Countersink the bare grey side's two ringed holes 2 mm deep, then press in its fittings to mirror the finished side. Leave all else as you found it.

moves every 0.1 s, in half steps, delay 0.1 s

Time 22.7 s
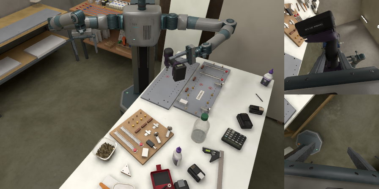C546 R397711557500600500401500486128e336677606 L543708520407516467481402506045e660690607

B492500510
B491500512
B490500513
B490501513
B491501513
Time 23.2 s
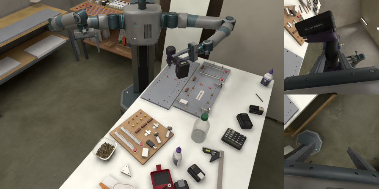C546 R401710557500600500402500482128e338677604 L548708526408516463480402505045e662690618

B492500512
B493500510
L497492503497500503500 B495500507
B497500505
hold
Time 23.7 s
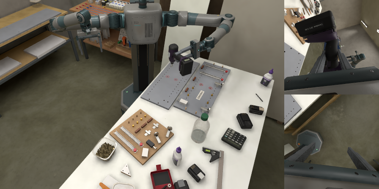C546 R406710558500600500402500478128e341677601 L554707533410516459481402505045e664691630

hold
hold
B499500501
B498500502
B498500503
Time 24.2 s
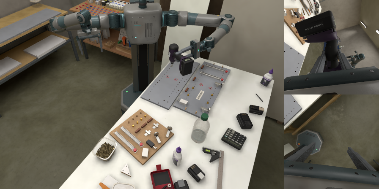C546 R406711557500600500403500478128e341677601 L554708533410515459481402505045e664691631

B498500503
B497500503
B497500504
B497500505
B496500505
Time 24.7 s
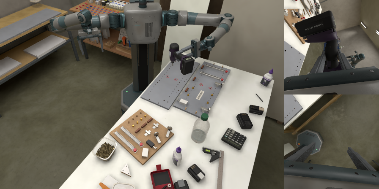C546 R407711558500600500403500476128e341677601 L556708535411515458481402505045e665691634

B496500505
B496500505
B496500506
B495501507
B495501507
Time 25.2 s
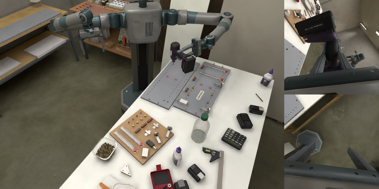C546 R409711558500600500403500474128e343677600 L558708539411515456481402504045e665691640

B495500506
B495500507
B495500508
B493500509
L505492509498500501500 B492500509
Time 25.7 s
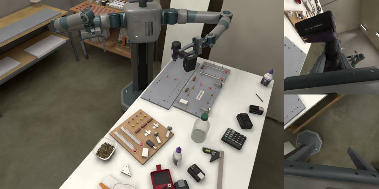C546 R411711557500600500404500472128e345677598 L561708542413516454481402504045e666691648

B492500509
B491500510
B490499511
B490498512
B490497512
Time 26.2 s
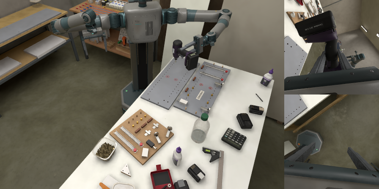C546 R414711558500600500405500470128e347676597 L564708546414516452480402503045e667691655

B492498510
B494502505
B494506500
B494508499
B496506504
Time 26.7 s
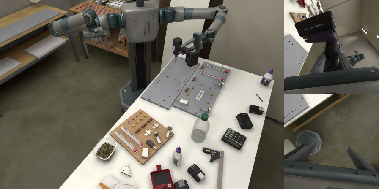C546 R415711559500600500406500466128e347675595 L566707553416516448480402503045e665691669

B497503506
L504496505 B497501506
B498500505
B499499505
B500498505
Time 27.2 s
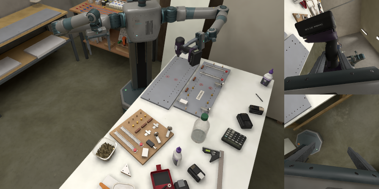C546 R420711560500600500406500465128e350675596 L571707556417516447480402502045e666691675

B500497506
B500497505
B500498504
B500499503
hold
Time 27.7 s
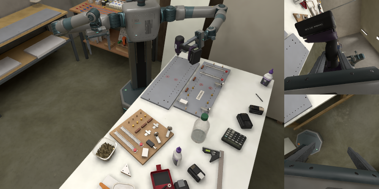C546 R420711561500600500407500463128e351675594 L571707559417516446480402502045e666691679

B499500501
hold
hold
hold
hold
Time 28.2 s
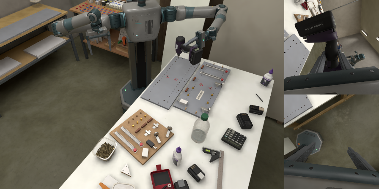C546 R421711560500600500407500463128e351675594 L572707559418516446480402502045e666691679

hold
hold
hold
R512504499502498499500 L502508501
R524508496503494497500 L502522501
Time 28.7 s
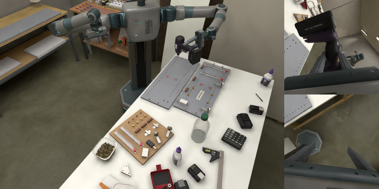C546 R421711561500600500407500463128e351675594 L571707560418516446480402502045e666691679

R545512490506490492500 L504542501
R563512487507486488500 L506560498
R578516483510482483500 L508572498e499550436
R586518481511482480500 L508580498e495564437
R592520479511480480500 L508582498504498505500e495568443
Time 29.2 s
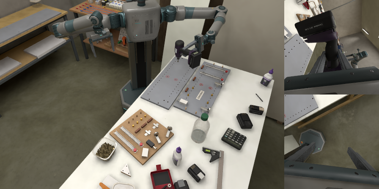C546 R429713557506600505410507456128e355676588 L572717558418517446478403504045e666695677

R604524480513480478500 L508584500e491576444
R617530481515476473500 L507588502e488584447
R628534484516476469500 L507586504e486584450
R635536486518476466500 L505578505499498504500
R636538490518480466500e568552432 L504566507
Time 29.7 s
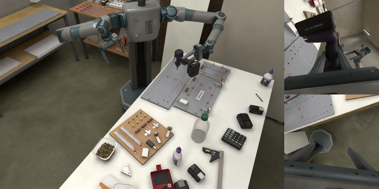C546 R451719552521596518421527444128e365679576 L573736557418517446479402501045e665707675

R637538494517482464500e570560435 L504556507
R636538498519484464500e569564440 L504548507e485562459
R638538504519484462500e572572443 L504544507e481570460
R638538506519486462500e573580449 L502540508
R638538510519490462500e578584452 L503538510
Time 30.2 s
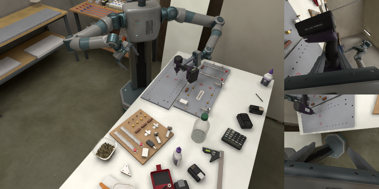C546 R483729550541583537442556440128e381691561 L573750556418516445480402501045e662718675

R638538512521492461500e580590458 L505526509
R637538515521494461500
R635536515522498459500
R633534518522500459500
R631530518522504459500
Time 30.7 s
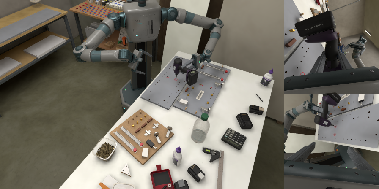C546 R508736551558564551462576447128e393705555 L573755556418516445480402501045e662720675

R629524519522506461500e591628498
R628524519525508462500e595650516
R624526520525510462500e603662530
R617534518525514464500e603664544
R610540516524516467500e600652556
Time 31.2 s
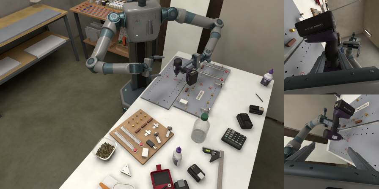C546 R538742555575532558488593465128e414738557 L573755557418516445480402501045e662720675

R595542514521516471500e592628558
R580540513518514476500e587610559
R555528510513510486500e568578546
R529518509
R512506505501504498500
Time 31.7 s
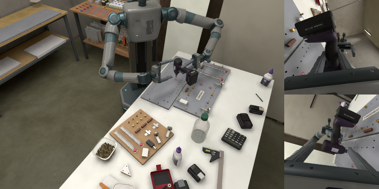C546 R555750557584509554502598479128e428759568 L573755557418516445480402501045e662720675

hold
hold
hold
R508504508501500502493 L506502507497500503500e488538462
R518506512 L506506507497502503500e486544462
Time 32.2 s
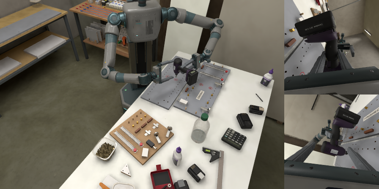C546 R556750557585508552503598479128e428760569 L572755557418516445480402501045e662720675

R528512519 L505510509499502502500e484546463
R536516525 L505510509499504502500e485542461
R544518532 L506508509e486540462
R549516534 L506504509499500502500e488534462
R553510535
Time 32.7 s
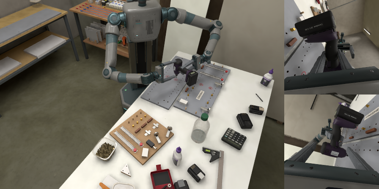C546 R562753561585508553503598480121e433762570 L573757557417516447481402502045e661724675

R556508539
R556508539
R551508536
R541506528
R531504523
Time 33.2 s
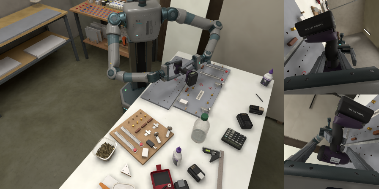C546 R573754567585508553503598480121e441764571 L573757557417515447481402501045e661724675

hold
hold
hold
hold
R501502504498500501495 L504498507498500501505
R501506504 L504500507
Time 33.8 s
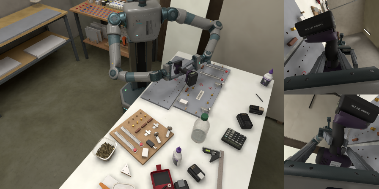C546 R576755569585508553503598480121e443764571 L573757557417515447481402501045e661724675

R503508503500500500495 L504504507e486538462
R504510505 L504506507e484542465
R504510505501500502495 L504508507e482546465
R502512506499500502500 L504506507e482544465
R502510506498500501495 L504508505e484542463
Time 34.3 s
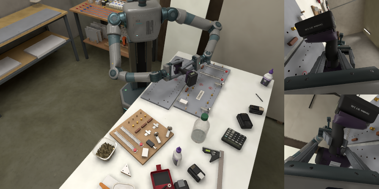C546 R576756569585508553503598480107e443765572 L573758557416516447481402501045e660726676

R501510504 L504506505e484542463
R502506506500500500495
R502502506 L506502507
R502502506501500502495
hold
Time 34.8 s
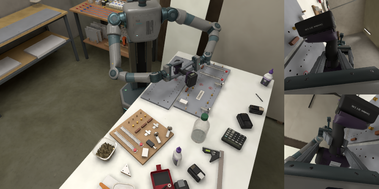C546 R576757569585508553503598479098e443765573 L573760557417516447481402501045e659729676

R501502504501500502495
hold
R501502504500500500495
hold
R501504504 L504498507
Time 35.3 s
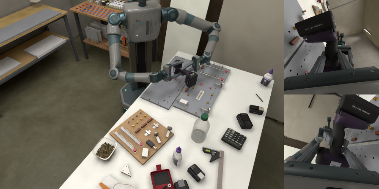C546 R576757569585508553503598479095e443765573 L573760557417516447481402501045e659729677

R501510504 L506504507
R501514504499500502500e519506507 L505508505e482542464
R501514504e522508511 L505508505e480546466
R501512504e522508511 L506506507e480546466
R502514506e522510511 L506506507e480542466
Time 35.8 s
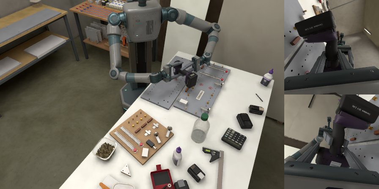C546 R576759569585508553503598479095e444767574 L573761557417516447481402501045e658731677

R502514506e519508509 L504508507e482540465
hold
hold
hold
hold
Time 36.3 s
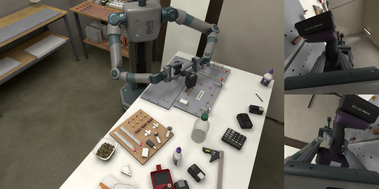C546 R576760569585508553503598479095e445769577 L573762557417516447481402501045e657734678

hold
hold
hold
hold
hold
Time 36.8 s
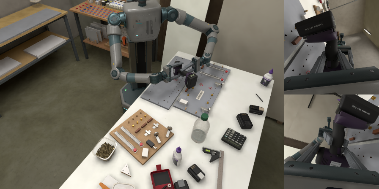C546 R576760569585508552503598480095e445769577 L573763557417516447481402501045e656735678

R502504506 L504498507
R502496506 L504490507
R502486506 L504480507e492518463
R501470504 L504464507e496510462
R501464504 L504458507
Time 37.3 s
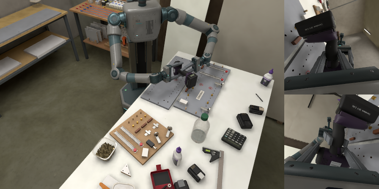C546 R576759569585508553503598480095e445769576 L573762557417516447481402501045e657734678

L504468507
R502490506
hold
hold
hold
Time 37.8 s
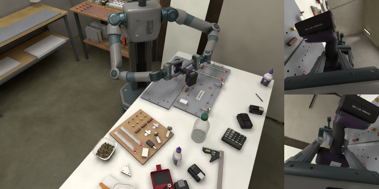C546 R576754569585508553503598479095e445767574 L573757557417516447481402501045e658732678

hold
hold
hold
hold
hold
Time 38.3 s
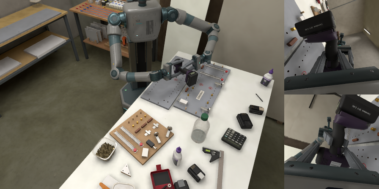C546 R576754569585508553503598479095e445767574 L573757557417516447481402501045e658732678

hold
hold
hold
hold
R501514504 L505508505
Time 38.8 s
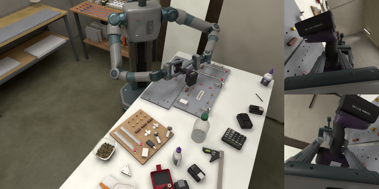C546 R576754569585508553503598479095e445767574 L573757557417516447481402501045e658732678

R501524504 L504518505
R501530504 L504524505
R501526504 L506520507498500501500
R501518504500502500500 L506512507
R501514504 L506508507
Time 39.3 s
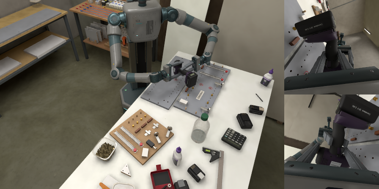C546 R576758569585508553503598479095e445768576 L573761557417516447481402501045e657735678

R501512504 L504506505
R501512504 L504506505
R501510504
hold
L506500507
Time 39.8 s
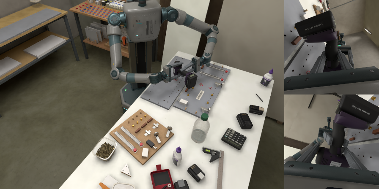C546 R576760569585508552504598480095e445769577 L572763557416516447480402501045e656736678

hold
hold
hold
R502500506 L506492507
R502492506 L504484507
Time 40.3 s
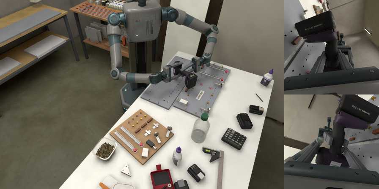C546 R576760569585508552503598480095e445769577 L573763557417516447481402501045e656736678

R502476506 L504470507
R502466506 L504458507
R502472506 L504466507
L504478507
L504490507
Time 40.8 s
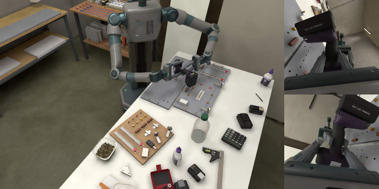C546 R576755569585508552504598480095e445768575 L573758557417516447480402501045e657733678

L504494507499500502500
hold
hold
hold
hold
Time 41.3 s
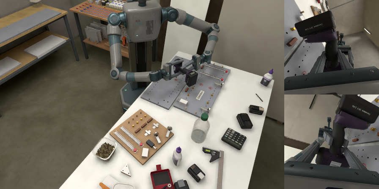C546 R576754569585508552504598480095e445768575 L573757557416516447481402501045e657733678

hold
hold
hold
hold
hold
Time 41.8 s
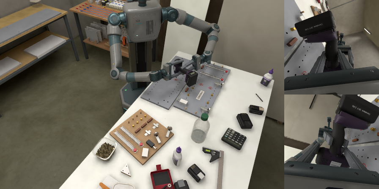C546 R576754569585508552504598480095e445768575 L573757557416516447481402501045e657733678

hold
hold
R489502513 L492496515
R475502521 L478496525
R455504533 L458498536
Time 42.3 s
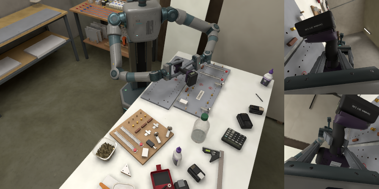C546 R576754569585508552503598480095e445768575 L572757557416516447481402501045e657733678

R441504543 L446498546
R436504546 L441498549
R438506546 L443502549
R450510536499498502500 L457506541
R466516526 L471510531
